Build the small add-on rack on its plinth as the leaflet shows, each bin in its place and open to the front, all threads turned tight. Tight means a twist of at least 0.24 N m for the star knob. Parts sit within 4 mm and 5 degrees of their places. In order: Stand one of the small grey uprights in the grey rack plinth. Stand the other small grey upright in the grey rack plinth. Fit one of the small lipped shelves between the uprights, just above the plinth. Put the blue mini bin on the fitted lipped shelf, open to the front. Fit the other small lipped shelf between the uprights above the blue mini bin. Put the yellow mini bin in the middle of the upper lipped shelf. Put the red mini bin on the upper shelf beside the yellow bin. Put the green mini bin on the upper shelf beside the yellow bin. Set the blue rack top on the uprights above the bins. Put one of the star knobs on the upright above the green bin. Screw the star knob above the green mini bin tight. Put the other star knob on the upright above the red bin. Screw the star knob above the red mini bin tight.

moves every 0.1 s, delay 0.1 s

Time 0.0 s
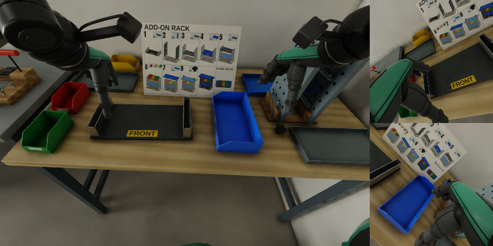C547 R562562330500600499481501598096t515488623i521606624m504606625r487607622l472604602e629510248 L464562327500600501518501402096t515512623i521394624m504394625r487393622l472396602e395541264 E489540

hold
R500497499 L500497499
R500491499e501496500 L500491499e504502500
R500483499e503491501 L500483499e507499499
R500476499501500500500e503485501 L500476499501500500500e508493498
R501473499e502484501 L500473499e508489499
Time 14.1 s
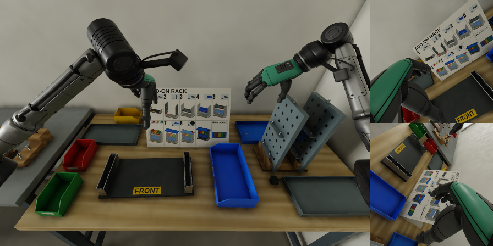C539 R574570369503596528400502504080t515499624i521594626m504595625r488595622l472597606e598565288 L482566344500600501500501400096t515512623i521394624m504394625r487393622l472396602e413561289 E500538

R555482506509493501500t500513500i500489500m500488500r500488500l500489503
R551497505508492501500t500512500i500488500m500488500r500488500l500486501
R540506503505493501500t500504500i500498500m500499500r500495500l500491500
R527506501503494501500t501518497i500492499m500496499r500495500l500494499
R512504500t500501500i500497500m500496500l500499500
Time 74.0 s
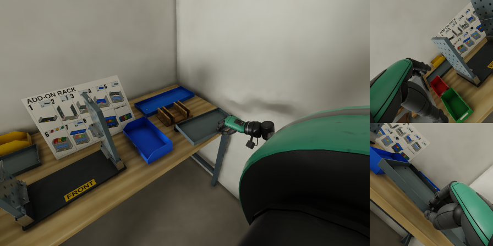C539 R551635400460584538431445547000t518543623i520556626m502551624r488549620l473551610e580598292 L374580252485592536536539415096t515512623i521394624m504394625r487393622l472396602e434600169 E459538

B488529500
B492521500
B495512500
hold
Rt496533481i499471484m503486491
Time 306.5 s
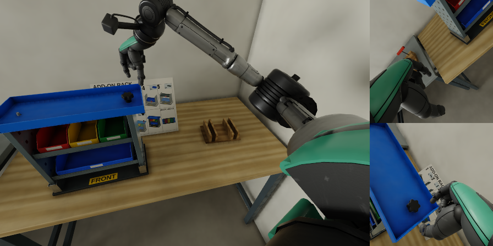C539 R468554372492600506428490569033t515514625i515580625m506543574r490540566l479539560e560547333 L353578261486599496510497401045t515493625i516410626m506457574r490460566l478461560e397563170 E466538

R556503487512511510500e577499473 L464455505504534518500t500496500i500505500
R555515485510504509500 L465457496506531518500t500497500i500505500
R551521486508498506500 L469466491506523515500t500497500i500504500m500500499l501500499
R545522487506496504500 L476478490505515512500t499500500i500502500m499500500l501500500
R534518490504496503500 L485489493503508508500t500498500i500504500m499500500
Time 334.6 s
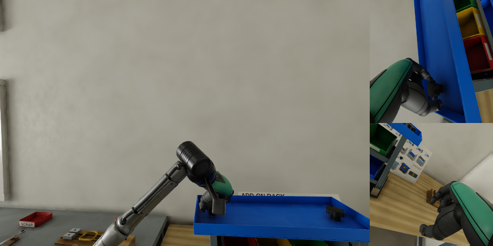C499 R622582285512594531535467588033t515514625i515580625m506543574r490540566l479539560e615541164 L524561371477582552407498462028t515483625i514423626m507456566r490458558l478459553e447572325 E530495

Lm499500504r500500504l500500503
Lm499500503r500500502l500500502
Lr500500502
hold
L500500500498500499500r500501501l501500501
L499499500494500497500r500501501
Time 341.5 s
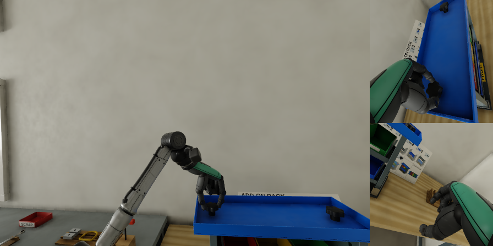C499 R622582285512594531535467588033t515514625i515580625m506543574r490540566l479539560e615541164 L523560370500600501407501462016t510474624i521431626m506455569r490458561l478459555e453570326 E530495

Lt499480498i501518496
Lt502480498i498518496
Lt496497500i503502500r500500501
Lt495500500i504499500
Lt497502500i504498500
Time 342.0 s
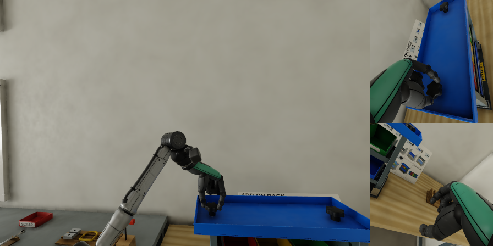C499 R622582285512594531535467587033t515514625i515580625m506543574r490540566l479539560e615541164 L523559371500600501407501462008t498469624i532437626m506455569r490458562l478459556e453570326 E530495

Lt502505500i498495500
Lt511509500i490491500
Lt518509500i483491500
Lt518506500i483494500
L500500500t512498499i490502499
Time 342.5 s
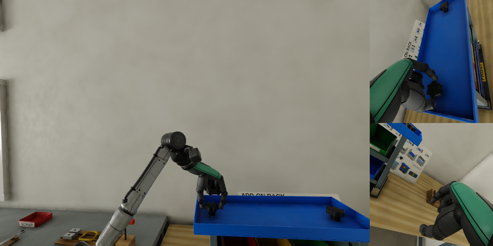C499 R622582285512594531535467588033t515514625i515580625m506543574r490540566l479539560e615541164 L523560371500600501407501462021t505478625i524427626m506455569r490458562l478459556e453570326 E530495

Lt505490498i497511498
Lt502484497i502517497
Lt497485497i502517497m500500501
hold
Lt496486496i504516496
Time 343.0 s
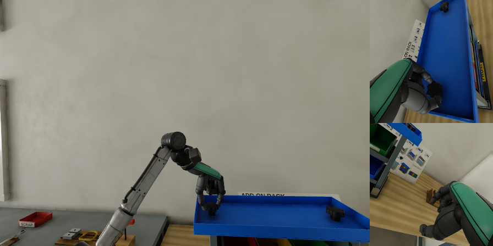C499 R622582285512594531535467588033t515514625i515580625m506543574r490540566l479539560e615541163 L523560371500600501407501462017t516475624i515430626m506455569r490458562l478459556e453570326 E530495

R500500500 Lt496485496i505516496
Lt495483496i506517495
Lt496482497i505517496
Lt497481497i504518495
Lt499480498i502518496
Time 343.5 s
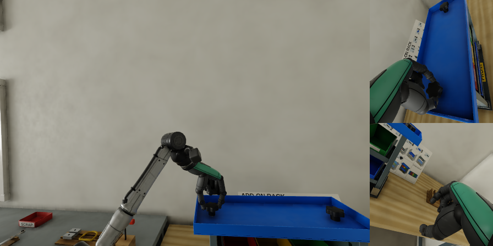C499 R622583285512594531535467588033t515514625i515580625m506543574r490540566l479539560e615541164 L523560371500600501407501462015t507474624i523432626m506455570r490458562l478459556e453570326 E530495

Lt501480498i499518496
Lt495496500i503504500
Lt495499500i504500500
Lt495501500i504498500
Lt500503500i501496500
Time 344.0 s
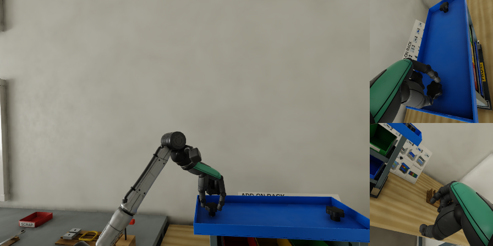C499 R622582285512594531535467587033t515514625i515580625m506543574r490540566l479539560e615541164 L523560371500600501407501462009t497469624i532437626m506455570r490458562l478459556e453570326 E530495

Lt507507500i493492500
Lt516510500i485491500
Lt519508499i481493499
Lt515503499i488499499
Lt508493499i495508499
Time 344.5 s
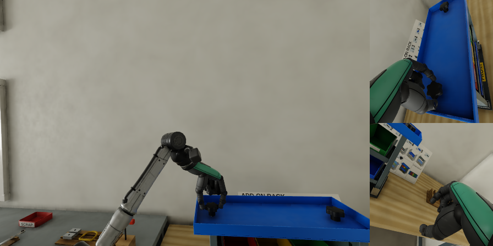C499 R622582285512594531535467588033t515514625i515580625m506543574r490540566l479539560e615541164 L523560371500600501407501462023t509479625i520426626m506455570r490458562l478459556e453570326 E530495

Lt503486498i501515498
Lt501483497i502517497
Lt497486497
Lt496486496i503516496
Lt495485496i504517496
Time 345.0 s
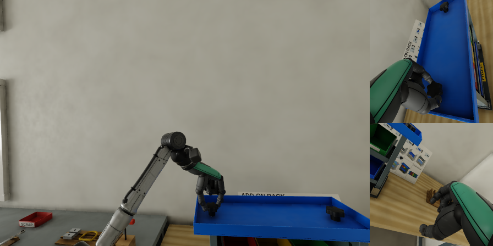C499 R622583285512594531535467588033t515514625i515580625m506543574r490540566l479539560e615541164 L523560371500600501407501462017t517475624i515430626m506455570r490458562l478459556e453570326 E530495

Lt495484497i506517496
Lt495483497i506518496
Lt496481497i505518496
Lt498480497i502518495
Lt501480497i500518495
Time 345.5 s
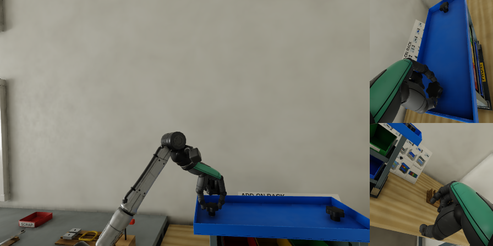C499 R622583285512594531535467588033t515514625i515580625m506543574r490540566l479539560e615541164 L523560371500600501407501462014t505473624i525433626m506455570r490458562l478459556e453570326 E530495

Lt503481498
Lt496498500i503502500
Lt495502500i504498500
Lt497503500i503497500
Lt503506500i497493500
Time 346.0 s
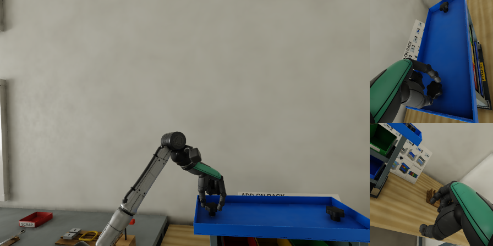C499 R622582285512594531535467588033t515514625i515580625m506543574r490540566l479539560e615541164 L523560371500600501407501462008t496469624i533437626m506455570r490458562l478459556e453570326 E530495

Lt512509500i488491500
Lt519509500i482492500
Lt517505499i484497500
Lt511497499i492504500
Lt504488498i499512498
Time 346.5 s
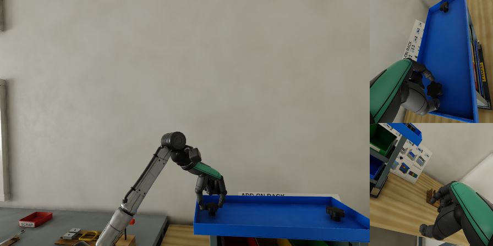C499 R622582285512594531535467588033t515514625i515580625m506543574r490540566l479539560e615541164 L523560371500600501407501462024t513479624i517426626m506455570r490458562l478459556e453570326 E530495

Lt501484497i502517497
Lt497485497i502517497
hold
Lt496485497i504516496
Lt496484496i505517495
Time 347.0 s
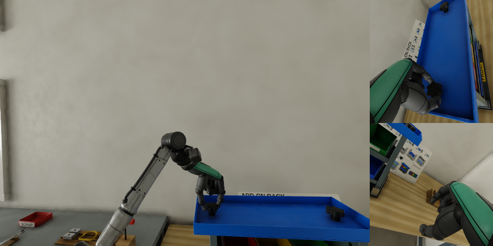C499 R622583285512594531535467588033t515514625i515580625m506543574r490540566l479539560e615541164 L523560371500600501407501462018t515475624i515430626m506455570r490458562l478459556e453570326 E530495

Lt495483496i505517495
Lt496481497i505518495
Lt497480497i504518495
Lt499480498i502518496
Lt502481498i499518496
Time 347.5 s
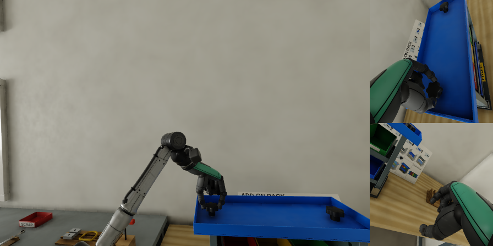C499 R622582285512594531535467587033t515514625i515580625m506543574r490540566l479539560e615541164 L523560371500600501407501462013t504472624i526433626m506455570r490458562l478459556e453570326 E530495

Lt496497500i503503500
Lt496500500i504500500
Lt496502500i504498500
Lt500504500i499495500
Lt508508500i491491500
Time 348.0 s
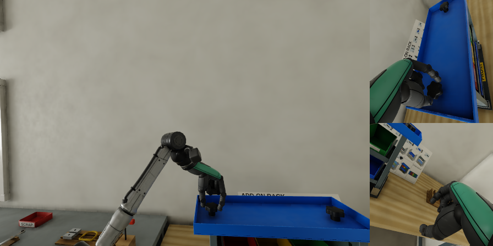C499 R622583285512594531535467588033t515514625i515580625m506543574r490540566l479539560e615541164 L523560371500600501407501462009t496470624i534436626m506455570r490458562l478459556e453570326 E530495

Lt517510500i483491500
Lt519508500i482494500
Lt513501499i489500499
L500500500t507491498i497509498
Lt502484497i501516497
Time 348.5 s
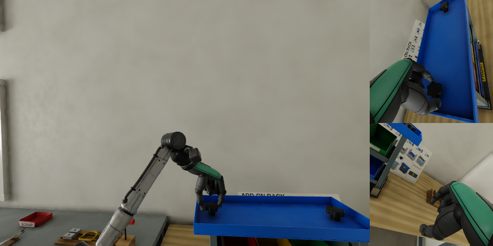C499 R622583285512594531535467588033t515514625i515580625m506543574r490540566l479539560e615541164 L523560371500600501407501462024t515479624i515426626m506455570r490458562l478459556e453570326 E530495

Lt501484497i502517497
Lt497485497
Lt496485497i504516497
Lt495485496i505517496
Lt495483496i506517495
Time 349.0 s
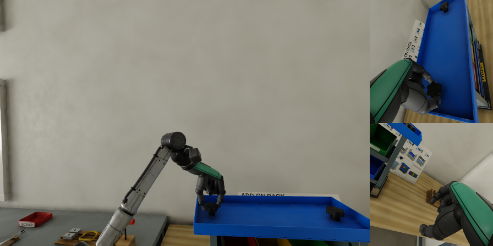C499 R622583285512594531535467588033t515514625i515580625m506543574r490540566l479539560e615541164 L523560371500600501407501462018t514475624i516430626m506455570r490458562l478459556e453570326 E530495

Lt496482496i505518495
Lt497481497i504518495
Lt499480498i502518496
Lt501480498i500518496
Lt503481498i497517496
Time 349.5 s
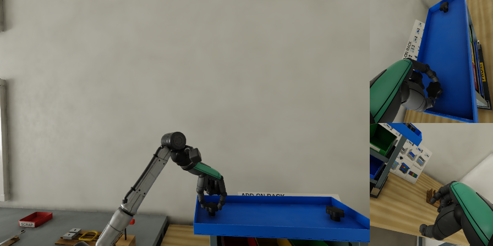C499 R622582285512594531535467588033t515514625i515580625m506543574r490540566l479539560e615541164 L523560371500600501407501462010t501470624i529435626m506455570r490458562l478459556e453570326 E530495

Lt496499500i503501500
Lt495502500i504498500
Lt498504500i502496500
Lt505507500i495493500
Lt515509500i487491500
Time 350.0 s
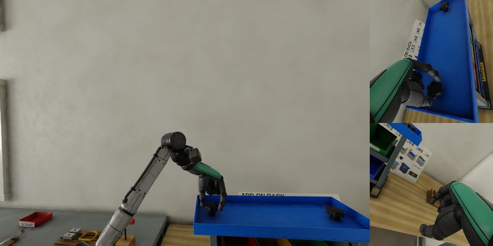C499 R622583285512594531535467588033t515514625i515580625m506543574r490540566l479539560e615541163 L523560371500600501407501462011t495471624i534435626m506455570r490458562l478459556e453570326 E530495

Lt519508500i482492500
Lt516504499i486497500
Lt509495499i493506499
Lt503487498i499514498
Lt501483497i502517497
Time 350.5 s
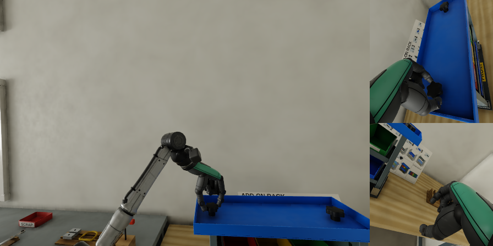C499 R622583285512594531535467588033t515514625i515580625m506543574r490540566l479539560e615541164 L523560371500600501407501462020t517477624i514428626m506455570r490458562l478459556e453570326 E530495

Lt497485497i503516497
Lt496485496i503516496
Lt496485496i504517496
Lt496484496i505517495
Lt496483496i506518495
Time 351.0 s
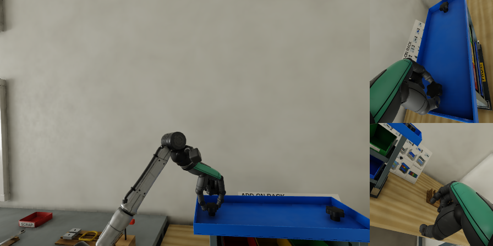C499 R622583285512594531535467588033t515514625i515580625m506543574r490540566l479539560e615541164 L523560371500600501407501462018t512475624i517430626m506455570r490458562l478459556e453570326 E530495

Lt496481497i504518495
Lt498480498i503518496
Lt500480498i501518496
Lt502481498i498518496
Lt496498500i503502500
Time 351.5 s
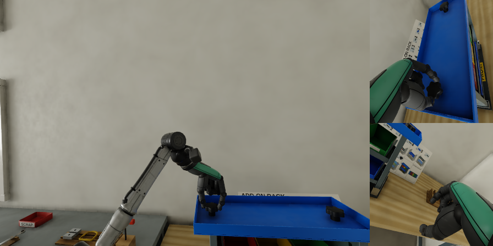C499 R622582285512594531535467587033t515514625i515580625m506543574r490540566l479539560e615541164 L523560371500600501407501462009t500469624i530436626m506455570r490458562l478459556e453570326 E530495

Lt495501500i504499500
Lt496502500i504498500
Lt502505500i498494500
Lt511509500i490491500
Lt518509500i482491500
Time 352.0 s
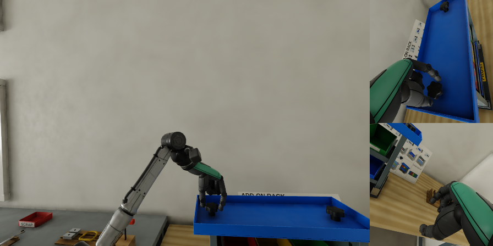C499 R622583285512594531535467588033t515514625i515580625m506543574r490540566l479540560e615541163 L523560371500600501407501462013t497472625i533433626m506455570r490458562l478459556e453570326 E530495

L500500499t518507499i483495499
Lt512499499i490502499
Lt506490498i498511498
Lt502484497i502517498
Lt497485497i503517497
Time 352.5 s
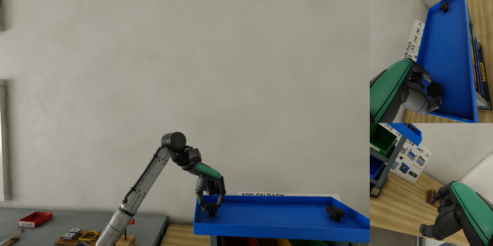C499 R622583285512594531535467588033t515514625i515580625m506543574r490540566l479539560e615541163 L523560371500600501407501462019t517476624i515429625m506455570r490458562l478459556e453570326 E530495

Lt496485497
Lt495485497i503517496
Lt496484496i504517495
Lt496483496i505517495
L499500501t496481497i505518496
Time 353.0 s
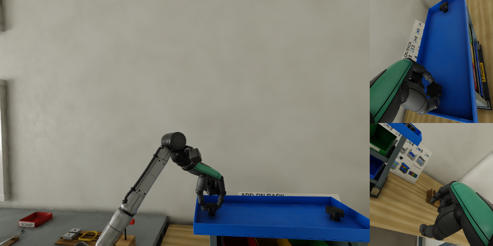C499 R622583285512594531535467588033t515514625i515580625m506543574r490540566l479539560e615541164 L523560370500600501407501462017t511475624i519430626m506455570r490458562l478459556e453571326 E530495

Lt497480497i504518496
Lt499480498i502518496
Lt501480497i499518495
Lt496496500i504504500
Lt495499500i504501500
